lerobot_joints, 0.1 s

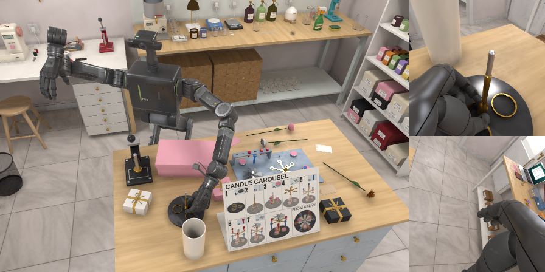R joints 132 38 -71 73 -95 109 -146, 482 -248 454, 0 0 -100, 100 0 0, 96, tips 15 -12 123, 21 106 124, 4 106 125, -13 107 122, -28 104 102. L joints 104 49 -127 57 157 -29 -4, 671 362 35, 12 -60 -79, -98 -20 0, 10, tips 16 -28 124, 16 -61 125, 7 -45 62, -10 -42 56, -22 -42 51. Torso joints 270. Base. Camera 1431 574 1186, -73 -14 -67, -21 98 2
{"right_j1.pos": 131.7, "right_j2.pos": 37.7, "right_j3.pos": -70.8, "right_j4.pos": 72.6, "right_j5.pos": -95.2, "right_j6.pos": 109.2, "right_j7.pos": -145.8, "right_grip.pos": 100, "right_thumb_x.pos": 14.9, "right_thumb_y.pos": -12.0, "right_thumb_z.pos": 123.1, "right_index_x.pos": 21.1, "right_index_y.pos": 105.6, "right_index_z.pos": 124.2, "right_middle_x.pos": 3.9, "right_middle_y.pos": 106.3, "right_middle_z.pos": 125.3, "right_ring_x.pos": -12.5, "right_ring_y.pos": 106.7, "right_ring_z.pos": 121.6, "right_little_x.pos": -28.2, "right_little_y.pos": 104.3, "right_little_z.pos": 102.2, "left_j1.pos": 103.9, "left_j2.pos": 48.7, "left_j3.pos": -127.3, "left_j4.pos": 56.8, "left_j5.pos": 156.6, "left_j6.pos": -29.4, "left_j7.pos": -4.5, "left_grip.pos": 11, "left_thumb_x.pos": 15.8, "left_thumb_y.pos": -27.6, "left_thumb_z.pos": 123.7, "left_index_x.pos": 15.9, "left_index_y.pos": -60.8, "left_index_z.pos": 125.1, "left_middle_x.pos": 6.8, "left_middle_y.pos": -44.9, "left_middle_z.pos": 62.2, "left_ring_x.pos": -10.4, "left_ring_y.pos": -42.4, "left_ring_z.pos": 56.0, "left_little_x.pos": -21.8, "left_little_y.pos": -41.9, "left_little_z.pos": 50.9, "t1.pos": 270.2, "forward.pos": 0.0, "left.pos": 0.0, "turn_left.pos": 0.0}

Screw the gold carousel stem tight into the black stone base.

{"right_j1.pos": 131.8, "right_j2.pos": 37.6, "right_j3.pos": -70.8, "right_j4.pos": 72.4, "right_j5.pos": -95.3, "right_j6.pos": 109.3, "right_j7.pos": -145.9, "right_grip.pos": 100, "right_thumb_x.pos": 14.9, "right_thumb_y.pos": -12.0, "right_thumb_z.pos": 123.1, "right_index_x.pos": 21.1, "right_index_y.pos": 105.6, "right_index_z.pos": 124.3, "right_middle_x.pos": 3.9, "right_middle_y.pos": 106.3, "right_middle_z.pos": 125.3, "right_ring_x.pos": -12.6, "right_ring_y.pos": 106.7, "right_ring_z.pos": 121.6, "right_little_x.pos": -28.2, "right_little_y.pos": 104.3, "right_little_z.pos": 102.2, "left_j1.pos": 108.0, "left_j2.pos": 49.5, "left_j3.pos": -132.6, "left_j4.pos": 63.3, "left_j5.pos": 151.1, "left_j6.pos": -21.5, "left_j7.pos": 6.7, "left_grip.pos": 13, "left_thumb_x.pos": 15.9, "left_thumb_y.pos": -27.0, "left_thumb_z.pos": 123.9, "left_index_x.pos": 15.4, "left_index_y.pos": -64.8, "left_index_z.pos": 125.0, "left_middle_x.pos": 6.8, "left_middle_y.pos": -43.9, "left_middle_z.pos": 66.2, "left_ring_x.pos": -10.4, "left_ring_y.pos": -41.9, "left_ring_z.pos": 58.5, "left_little_x.pos": -21.8, "left_little_y.pos": -40.4, "left_little_z.pos": 53.9, "t1.pos": 269.6, "forward.pos": 0.0, "left.pos": 0.0, "turn_left.pos": 0.0}
